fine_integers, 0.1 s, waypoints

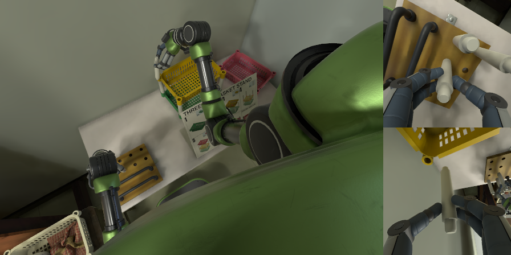R 639 -203 347, 21 62 -75, -96 27 -5, 13, tips 0 -14 144, 12 15 145, -12 16 146. L 402 177 118, 0 0 -100, 94 35 0, 11, tips 0 14 143, 12 -14 145, -12 -15 145. Base. Camera 84 -32 905, 35 -22 -91, -52 -85 0
63949,-20288,34684,-15252,19736,5159,1291,0,-1449,14394,1152,1484,14543,-1151,1621,14582,40177,17695,11817,-17846,-25799,7,1105,0,1396,14299,1152,-1378,14533,-1152,-1461,14538,0,0,0

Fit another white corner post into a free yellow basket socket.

65192,-24253,35590,-15321,19737,5161,8,0,379,13622,1151,-9,13935,-1152,-167,13779,40519,16838,14332,-17769,-25905,102,0,0,-1282,12813,1151,1042,13378,-1152,900,13376,-46,-17,0
